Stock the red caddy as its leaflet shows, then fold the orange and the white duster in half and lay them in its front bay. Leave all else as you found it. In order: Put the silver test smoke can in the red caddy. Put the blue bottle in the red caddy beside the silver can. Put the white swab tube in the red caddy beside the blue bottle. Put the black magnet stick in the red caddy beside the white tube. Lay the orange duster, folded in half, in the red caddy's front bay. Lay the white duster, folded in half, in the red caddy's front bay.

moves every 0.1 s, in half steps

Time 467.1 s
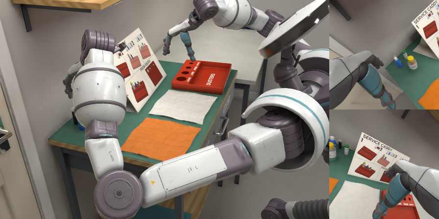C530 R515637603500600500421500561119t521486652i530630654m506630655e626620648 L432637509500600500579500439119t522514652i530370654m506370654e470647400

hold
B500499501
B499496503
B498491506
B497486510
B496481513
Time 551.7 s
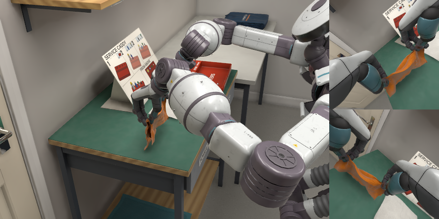C530 R498659550499600502401499517000t527567649i529585653m507549648e569625649 L482659509498600499585501448000t525454650i526434653m509442653e558626395

R513420533 L513422532501500502500e481468523
R524444560501500502500 L526446554e475466529
R534466579500500504500 L534466575501500502500
R539486592e561504579 L540486590501498504500
R539500594499500503500e569510582 L540500596501498504500
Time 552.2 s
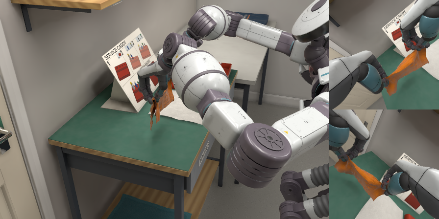C530 R504645565497600502402496517000t527567649i529585653m507549648e580621662 L489646524496600500586504448000t525454650i526434653m509442653e550618404

R539504594501500504500 L542504595501498504500
R539504594501500504500 L541502593503498503500
R540504596501500502500 L543504593503498503500
R540504596501500502500e586514571 L541502593503498503500e456478573
R540504596501500504500e591512567 L542502595e459472574
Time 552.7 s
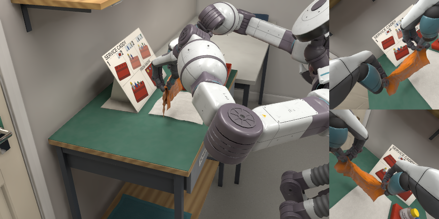C530 R515647590493600502402493517000t527567649i529585653m507549648e600625682 L500647549493600502586507450000t525454650i526435653m509443653e539614420

R542502595501500504500e595514561 L542500595501498504500e460474578
R541502593499500503500e598516558 L543502593501498504500e460478585
R539502594499500503500e600516553 L541504593501498504500e463478586
R539502594501502504500e603516548 L541504593503498503500e468478592
R540502596501502504500e605516542 L542502595504498505500
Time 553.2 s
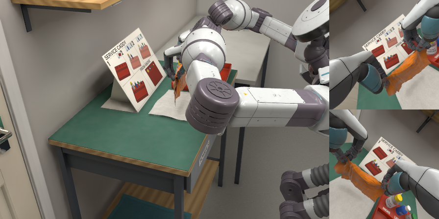C530 R524647612490599502402489517000t527567649i529585653m507549648e626629696 L510647571490599504587510452000t525454650i526435653m509443653e529607443

R542504595e607516537 L542502595
R542502595499500503500e611512531 L544502594501500504500
R539502594500500504500e614514528 L544502594501498504500
R539504594500500504500e614514522 L543504593504498505500
R539504594500500504500e611510514 L541502593
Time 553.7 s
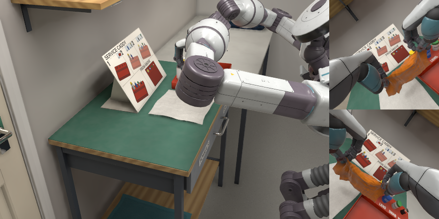C530 R536648640486599503403486517000t527567649i529585653m507549648e655633704 L522648598487599506587514454000t525454650i526435653m509443653e524602470

R539500594501500504500e609502509 L541502593503498503500
R542502595501500504500 L541502593501498504500
R542502595500500504500 L544502594502498506500
R540504596500502504500 L543504593e510494608
R539504592500502504500 L541504592503498503500e517488603
